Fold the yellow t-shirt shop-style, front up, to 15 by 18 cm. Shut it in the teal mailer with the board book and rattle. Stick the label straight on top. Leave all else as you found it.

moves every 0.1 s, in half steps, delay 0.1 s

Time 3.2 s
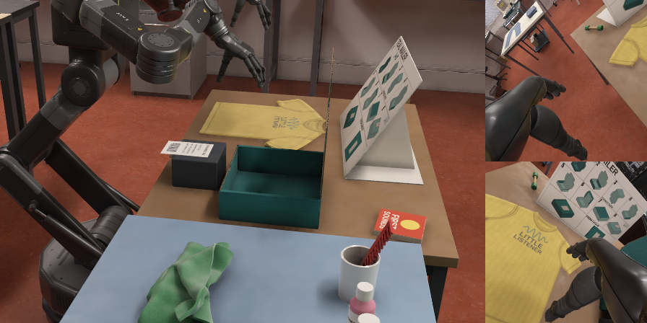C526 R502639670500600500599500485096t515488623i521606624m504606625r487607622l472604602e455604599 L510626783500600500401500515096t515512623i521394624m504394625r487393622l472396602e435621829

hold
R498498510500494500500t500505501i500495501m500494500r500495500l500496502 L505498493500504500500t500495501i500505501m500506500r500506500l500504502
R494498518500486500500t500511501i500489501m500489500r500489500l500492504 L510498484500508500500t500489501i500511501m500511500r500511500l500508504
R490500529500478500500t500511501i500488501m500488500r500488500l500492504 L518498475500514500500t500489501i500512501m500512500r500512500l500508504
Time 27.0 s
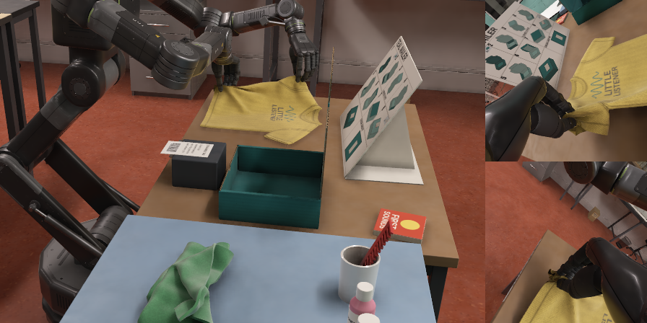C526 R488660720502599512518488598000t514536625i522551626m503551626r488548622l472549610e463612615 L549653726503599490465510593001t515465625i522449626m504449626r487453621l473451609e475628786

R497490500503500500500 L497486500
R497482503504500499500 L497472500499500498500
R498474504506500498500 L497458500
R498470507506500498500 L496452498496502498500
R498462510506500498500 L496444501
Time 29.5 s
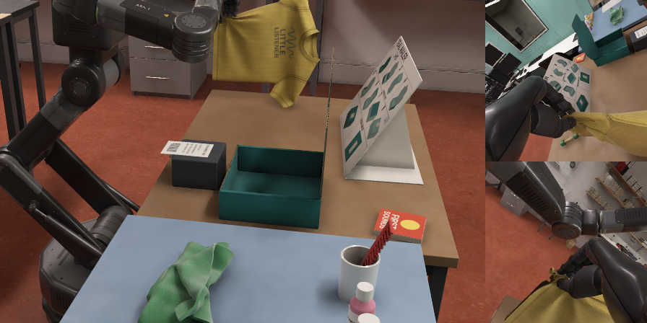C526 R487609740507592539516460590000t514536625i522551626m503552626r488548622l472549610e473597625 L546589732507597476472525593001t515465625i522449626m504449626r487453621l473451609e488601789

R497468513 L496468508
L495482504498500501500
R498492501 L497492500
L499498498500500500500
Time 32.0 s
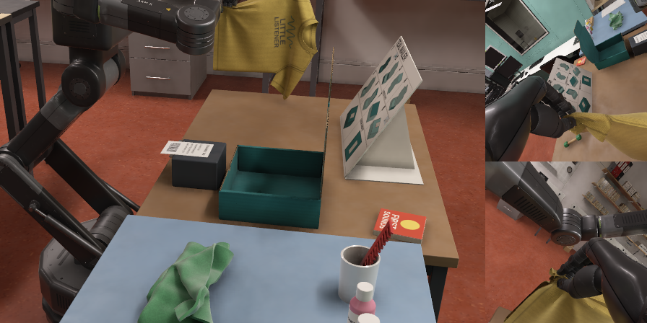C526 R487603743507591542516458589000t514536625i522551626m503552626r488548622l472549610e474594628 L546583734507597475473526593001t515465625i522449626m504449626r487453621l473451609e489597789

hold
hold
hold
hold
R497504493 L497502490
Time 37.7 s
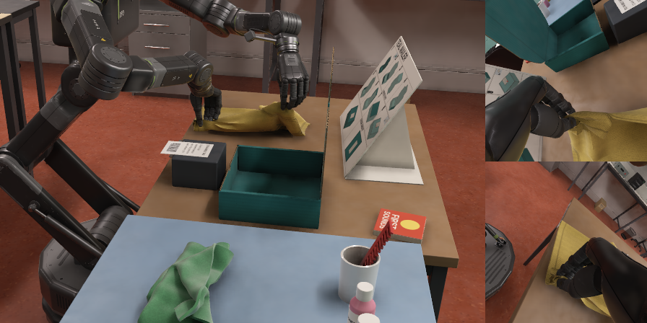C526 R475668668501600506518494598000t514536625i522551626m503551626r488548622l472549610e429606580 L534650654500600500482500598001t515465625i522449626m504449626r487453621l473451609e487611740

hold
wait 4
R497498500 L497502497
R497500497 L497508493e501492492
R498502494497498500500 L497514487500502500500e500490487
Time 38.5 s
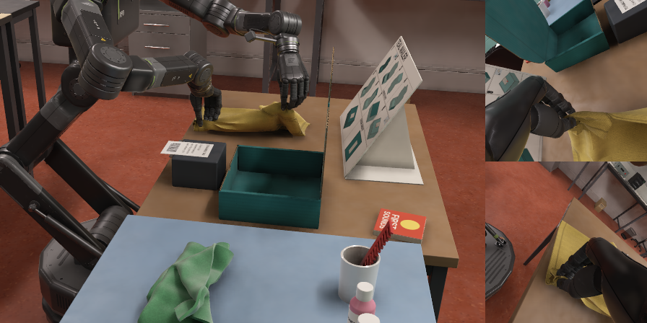C526 R475668668501600506518494598000t514536625i522551626m503551626r488548622l472549610e429606580 L534650653500600500482500598001t515465625i522449626m504449626r487453621l473451609e487611740

R498504491 L499518486e499490483
R498504491 L496522483500502500500e497490480
R497502490498498501500 L497522480e497486477
R497502490 L497524480500504500500e496486473
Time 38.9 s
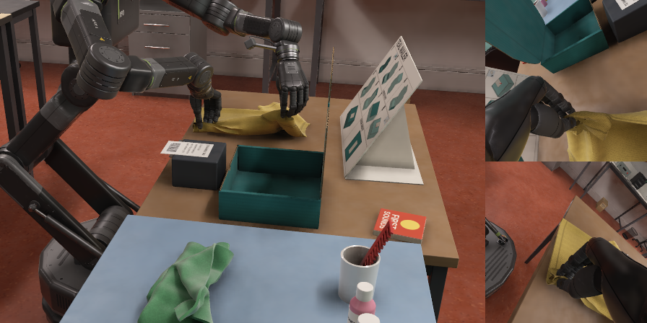C526 R475670666501600505517495598000t514536625i522551626m503551626r488548622l472549610e428606580 L534655649500600501483499599001t515465625i522449626m504449626r487453621l473451609e487609737

R497504490497498500500 L498524481e495486468
R497504490496498501500 L499526480503504500500e490480456
R497502490496498501500 L501524479506504501500e482472440
R498502491496498501500 L502522480508504501500e470468421
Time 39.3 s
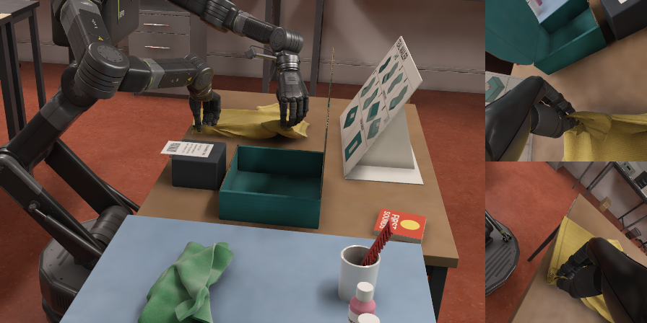C526 R475671663500600502515498599000t514536625i522551626m503551626r488548622l472549610e427605579 L534661645500600502486498599001t515465625i522449626m504449626r487453621l473451609e485605730

R498502491 L497520484508504501500e458466416
R498502494497498500500 L492514491e467472437
R497500497497500500500 Le484480467
R498500501 L501498504
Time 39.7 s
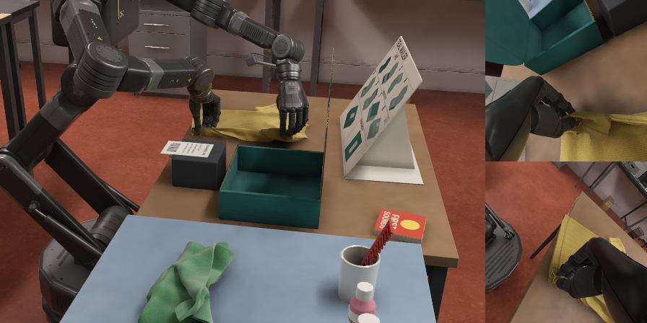C526 R475671661500600500514500599000t514536625i522551626m503551626r488548622l472549610e427605579 L533665642499600507488493599001t515465625i522449626m504449626r487453621l473451609e479599715

L499498506502500499500e498498494
hold
hold
hold
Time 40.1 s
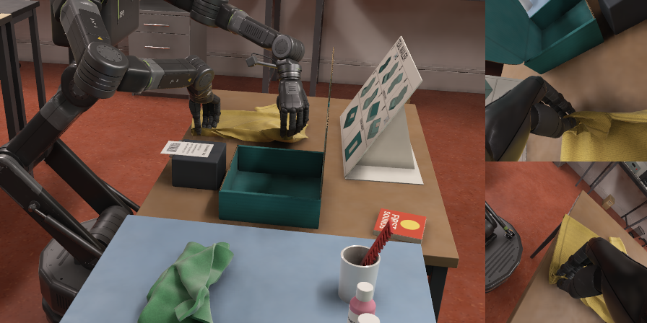C526 R475672661500600500514500599000t514536625i522551626m503551626r488548622l472549610e427605579 L534665642499600508488492599001t515465625i522449626m504449626r487453621l473451609e478598714

hold
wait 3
L499490506497500500500
L497486513
L498480522494500499500
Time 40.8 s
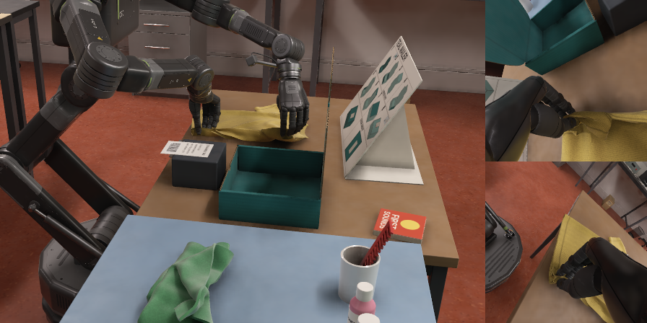C526 R475672661500600500514500599000t514536625i522551626m503551626r488548622l472549610e427605579 L534664642499600507488493599001t515465625i522449626m504449626r487453621l473451609e480598715

L493478526493500501500
L495478529493500501500
L495482529492500499500
L495488532492500499500e522502559
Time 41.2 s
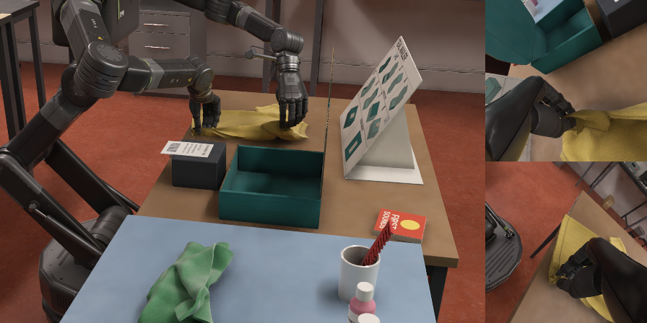C526 R475672661500600500514500599000t514536625i522551626m503551626r488548622l472549610e427605579 L533660647500600502488498599001t515465625i522449626m504449626r487453621l473451609e488600731

L495496535492500499500
L499500537492500499500
L499504537493500501500
L499506537493500501500
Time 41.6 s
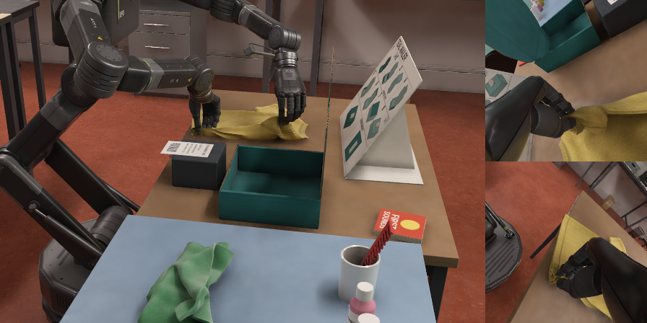C526 R475672661500600500514500599000t514536625i522551626m503551626r488548622l472549610e427605579 L533660654501600496488504599001t515465625i522449626m504449626r487453621l473451609e491601743

L498508535492500499500
L499510534492500499500
L499512531493500501500
L499518527494500499500
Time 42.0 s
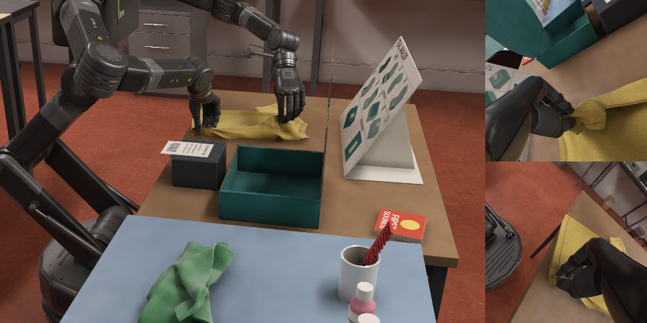C526 R475672661500600500514500599000t514536625i522551626m503551626r488548622l472549610e427605579 L533662660501600491488509599001t515465625i522449626m504449626r487453621l473451609e492605753

L499520524494500499500
L498524522
L498524520496500501500
L497520515
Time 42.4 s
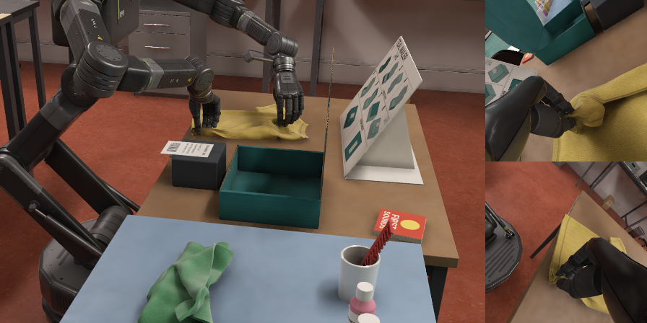C526 R475672661500600500514500599000t514536625i522551626m503551626r488548622l472549610e427605579 L533667665501599488488512598001t515465625i522449626m504449626r487453621l473451609e491609759

L497516513497500500500
hold
hold
hold
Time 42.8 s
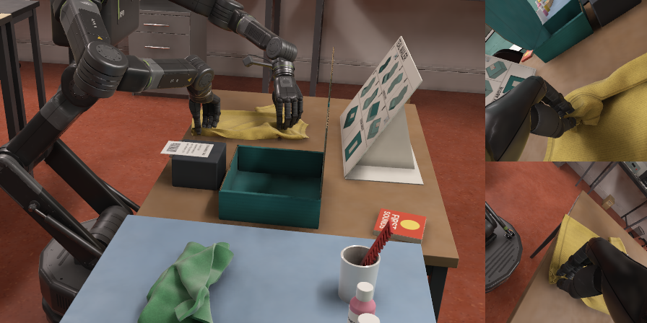C526 R475672661500600500514500599000t514536625i522551626m503551626r488548622l472549610e427605579 L533670666501599486487514598001t515465625i522449626m504449626r487453621l473451609e490611761

L498498501
Ri498492497 Li499509497m500503499l500499501
Rt502507498i499500500m500503500r499507501l498507501 L499498506t500493498i499501500m500496500r499492502l498492502
Rt501491500i499515502m500513500r499521502l498519502 L499498508499500498500t500508499i500485501m500487500r499482502l497480502
R500496503t501480499i499524501m501524500r499528500l500526500 L499496508t500519499i499479500m500476500r498469502l499473500
Rt501477499i499526498r500521500l502525499 L499496508t500522500i500474499m501480500r501479499l501479499e502492506
Rt500485499i500518497m501515499r501509498 L499496508t500516500i500483499m500485500r502490498
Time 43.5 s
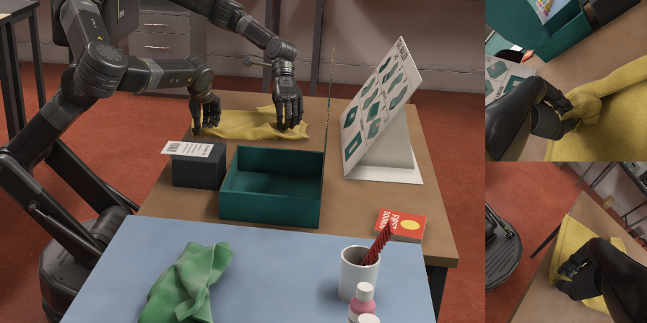C526 R475672661500600500514500599017t515530625i521561628m504563626r487565624l470565611e427605579 L533670667502599486488514598017t515470624i521438627m504437626r486437624l470434611e489612762

Ri500509498r501506499 L499498508500502500500t500506500m500493499r502494498l502493499
R498498504 L499498508
L499496508
L499496508
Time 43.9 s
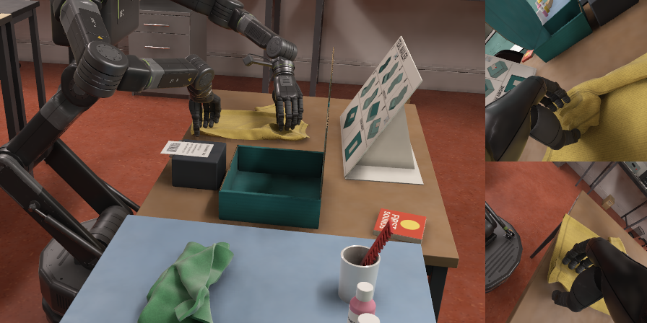C526 R475671661500600500514500599048t515515624i521579625m504578625r488577622l472581610e427605579 L533670669502599486488514598048t515485625i521421626m504422625r488422622l473420609e490611763

R498496501 L499498508
L499498508
R500496503 L499498508
R498496504500498500500 L500496510
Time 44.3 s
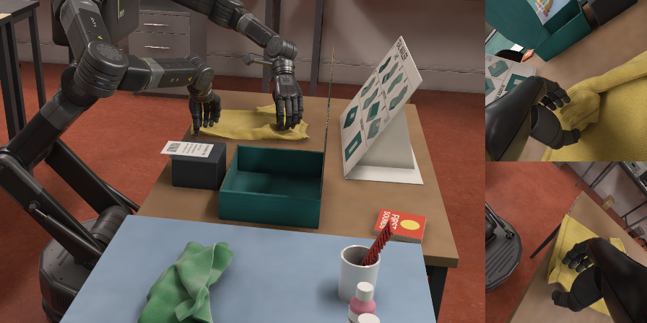C526 R475671661500600500514500599049t515515624i521579625m504578625r488579622l472581610e427605579 L533670670502599486488514598048t515485625i521421626m504422625r488421622l473419609e490611764

L500496510
hold
L497498503
hold
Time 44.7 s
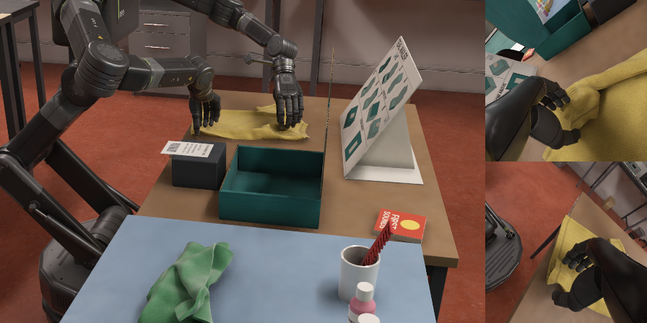C526 R475671662500600500513500599049t515515624i521579625m504578625r488579622l472581610e427605579 L533669671502599486488514598048t515485625i521421626m504422625r488421622l473419609e490611765

hold
hold
R500488503 L498486504502498499500
R500476503 L496474508503496500500
R501464504500502500500 L497462515504494499500
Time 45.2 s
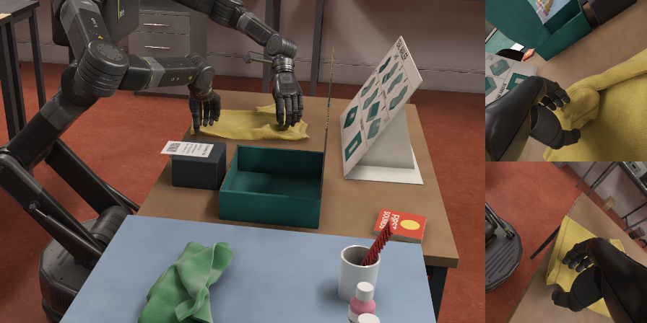C526 R475670662500600500513500599049t515515624i521579625m504578625r488579622l472581610e427605579 L533668671502599487488514598048t515485625i521421626m504422625r488421622l473419609e490610766

R501458504 L496458521506492501500
R501454507500504500500 L496458527508490501500
R500458510500504500500 L497460531507490502500
R501460514500506500500 L498464535507490502500
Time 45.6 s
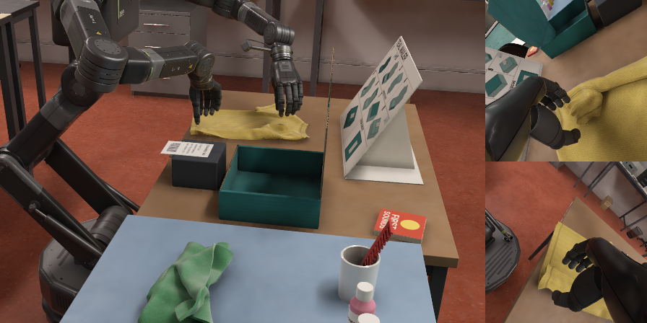C526 R475660663500600500516500599049t515515624i521579625m504578625r488579622l472581610e427601578 L532659677502600492481508598048t515485625i521421626m504422625r488421622l473419609e492603772

R502464519500506500500 L500468541507490502500e505468535
R500466523500508500500e517490505 L499470547507490502500
R503468526499508498500e521488506 L500474551506490501500
R503472529500506500500 L501478553506490501500
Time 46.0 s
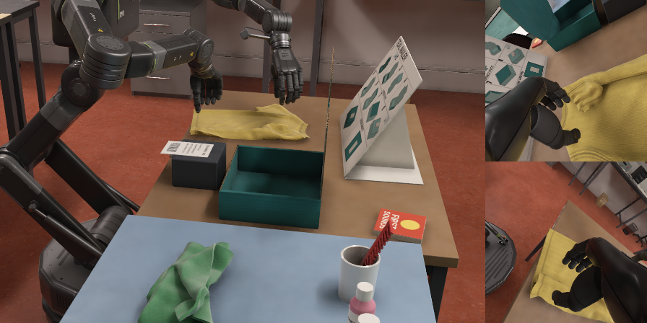C526 R476654666500600500521500598049t515515624i521579625m504578625r488579622l472581610e429600579 L532654685501600496474504597048t515485625i521421626m504422625r488421622l473419609e492598778

R500478528500506500500 L503484552504492502500
R500484523500506500500 L502490544504494502500
R499490518 L501494533504494502500
R499494511500502500500 L499496518
